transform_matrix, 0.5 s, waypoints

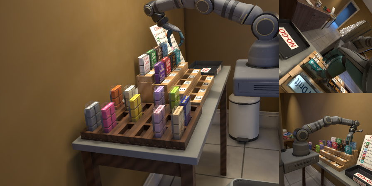R 477 -183 998, -1 0 -100, -100 -4 1, 33, tips 13 17 105, 18 62 105, 4 63 106. Base. Camera 128 1277 1259, 35 -88 -32, -94 -33 -10
matrix: 0.037 -0.999 -0.009 0.477 -0.999 -0.037 -0.002 -0.183 0.002 0.009 -1.000 0.998; gripper: 0.033; thumb: 0.013 0.017 0.105; index: 0.018 0.062 0.105; middle: 0.004 0.063 0.106
base: 0.000 0.000 0.000

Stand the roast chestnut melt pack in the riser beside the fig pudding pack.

matrix: 0.592 -0.806 -0.003 0.462 -0.806 -0.592 -0.009 -0.084 0.005 0.008 -1.000 1.023; gripper: 0.034; index: 0.017 0.063 0.105; middle: 0.004 0.062 0.106
